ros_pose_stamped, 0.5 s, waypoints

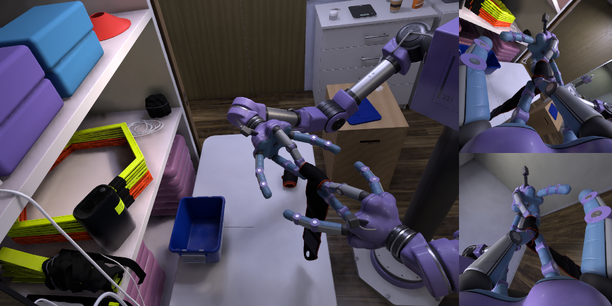R 704 -92 531, 0 99 -14, 0 -14 -99, 0, tips 0 -11 182, 116 0 177, 2 8 183, -116 0 177. L 704 -9 531, 0 -99 -14, 0 -14 99, 0, tips 0 9 183, 115 0 177, 3 -10 184, -116 0 177. Camera 1078 303 1140, -30 -66 -69, -83 54 -15
right_pose: {position: {x: 0.7043, y: -0.0923, z: 0.5313}, orientation: {x: -0.754, y: 0.000, z: 0.000, w: 0.657}}
right_gripper: {position: 0.0000}
right_thumb: {thumb_x: 0.0000, thumb_y: -0.0111, thumb_z: 0.1819}
right_index: {index_x: 0.1158, index_y: 0.0001, index_z: 0.1769}
right_middle: {middle_x: 0.0018, middle_y: 0.0082, middle_z: 0.1830}
right_ring: {ring_x: -0.1162, ring_y: -0.0002, ring_z: 0.1765}
left_pose: {position: {x: 0.7040, y: -0.0094, z: 0.5315}, orientation: {x: 0.756, y: 0.000, z: 0.002, w: 0.654}}
left_gripper: {position: 0.0000}
left_thumb: {thumb_x: 0.0000, thumb_y: 0.0085, thumb_z: 0.1827}
left_index: {index_x: 0.1154, index_y: -0.0002, index_z: 0.1771}
left_middle: {middle_x: 0.0034, middle_y: -0.0100, middle_z: 0.1837}
left_ring: {ring_x: -0.1155, ring_y: -0.0004, ring_z: 0.1768}

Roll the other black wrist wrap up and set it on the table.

right_pose: {position: {x: 0.7045, y: -0.0920, z: 0.5311}, orientation: {x: -0.754, y: -0.003, z: -0.001, w: 0.657}}
right_gripper: {position: 0.0007}
right_thumb: {thumb_x: 0.0000, thumb_y: 0.0027, thumb_z: 0.1746}
right_index: {index_x: 0.1160, index_y: 0.0001, index_z: 0.1763}
right_middle: {middle_x: -0.0002, middle_y: -0.0088, middle_z: 0.1745}
right_ring: {ring_x: -0.1159, ring_y: -0.0002, ring_z: 0.1767}
left_pose: {position: {x: 0.7046, y: -0.0089, z: 0.5319}, orientation: {x: 0.755, y: -0.004, z: 0.004, w: 0.656}}
left_thumb: {thumb_x: 0.0000, thumb_y: -0.0053, thumb_z: 0.1757}
left_index: {index_x: 0.1150, index_y: -0.0002, index_z: 0.1772}
left_middle: {middle_x: 0.0003, middle_y: 0.0097, middle_z: 0.1742}
left_ring: {ring_x: -0.1162, ring_y: -0.0003, ring_z: 0.1769}
